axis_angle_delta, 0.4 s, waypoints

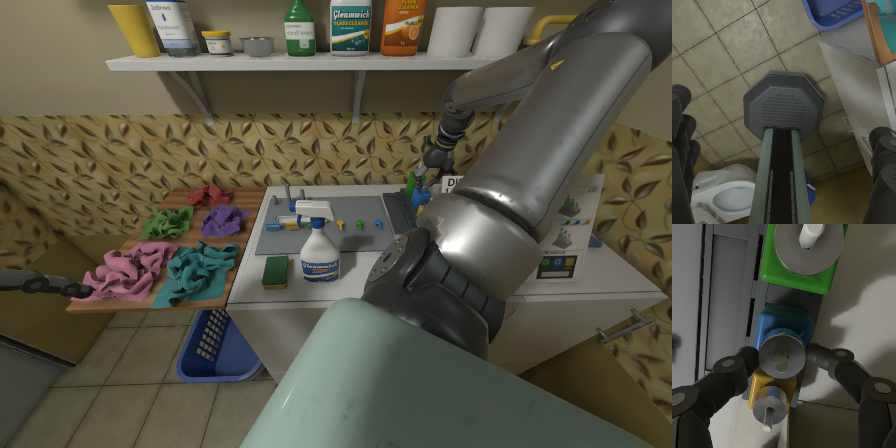R 150 -810 987, 12 -13 -98, -68 -73 1, 32, tips 0 -27 145, 23 102 129, 0 23 147, -23 103 129. L 485 29 1132, 0 0 -100, 0 -100 0, 126, tips 0 76 145, 23 -74 147, 0 -74 147, -23 -74 147. Base. Head -61 42. Camera 94 -76 1408, 36 -64 -68, -87 -49 0

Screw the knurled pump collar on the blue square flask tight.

right rotation: -0.05 0.03 -1.00 11.4; gripper: 1.4; thumb: 0.0 0.9 -0.2; index: 0.0 -0.7 0.6; middle: 0.0 -1.2 -0.4; ring: 0.0 -0.8 0.7
left position: 0.0 0.0 0.0; rotation: -0.64 -0.77 0.02 0.1
base: 0.0 0.0 0.0
